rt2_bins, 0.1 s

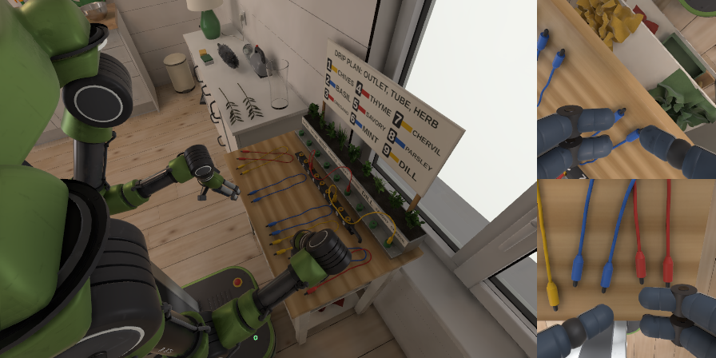R 389 -124 845, -6 0 -100, 9 -100 0, 18, tips 0 -18 129, 12 17 131, -12 17 131. L 271 217 843, 44 -21 -87, -52 73 -44, 18, tips 0 18 129, 12 -17 131, -12 -17 131. Base. Camera 243 -381 1608, 18 62 -77, 92 -38 -9

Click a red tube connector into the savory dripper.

0 128 129 128 127 128 128 217 128 128 128 128 128 128 128 128 128 128 129 128 127 128 128 217 128 128 128 128 128 128 128 128 128 128 114 128
